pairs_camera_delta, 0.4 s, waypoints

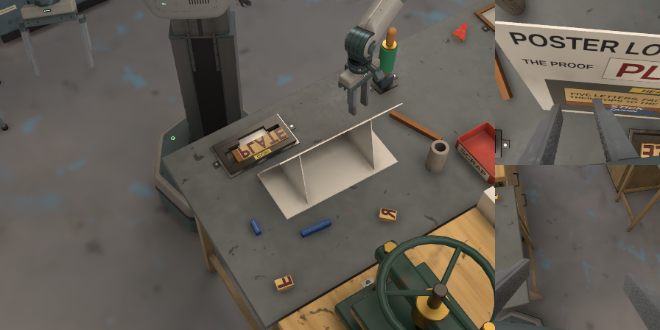R -477 -255 1718, 12 90 42, -99 16 -4, 128. L 340 -181 2027, 11 61 79, -74 58 -34, 42. Base. Camera 2682, -5 -54 -84

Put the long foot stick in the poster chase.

R: position x=-1 y=+0 z=+0 | L: position x=+108 y=-61 z=-3 rotation rx=+0.4 ry=-0.5 rz=-0.8 | base forward=+0 left=+0 turn_left=+0.0
